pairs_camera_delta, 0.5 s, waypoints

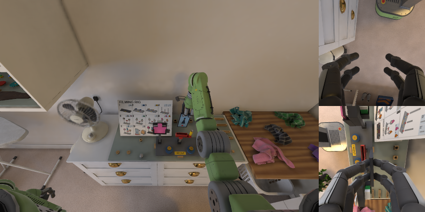R 171 53 778, -8 71 70, 0 -70 71, 2, tips 18 -9 146, 18 9 146, -18 9 146, -18 -9 146. L -549 481 581, 0 72 70, 16 69 -71, 59, tips 18 38 146, 18 -37 147, -18 -37 147, -18 37 147. Base. Camera 888, 0 -71 -70

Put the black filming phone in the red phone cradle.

R: position x=+4 y=+39 z=-23 rotation rx=+0.1 ry=+0.4 rz=+0.3 grip=-2 thumb thumb_x=+0 thumb_y=+21 thumb_z=-12 index index_x=+0 index_y=-30 index_z=-19 middle middle_x=+0 middle_y=-30 middle_z=-18 ring ring_x=+0 ring_y=+30 ring_z=-18 | L: position x=+0 y=+1 z=-2 rotation rx=+0.2 ry=+0.0 rz=+0.0 grip=-1 thumb thumb_x=+0 thumb_y=+0 thumb_z=+0 index index_x=+0 index_y=+0 index_z=+0 middle middle_x=+0 middle_y=+0 middle_z=+0 ring ring_x=+0 ring_y=+0 ring_z=+0 | base forward=+0 left=+0 turn_left=+0.0
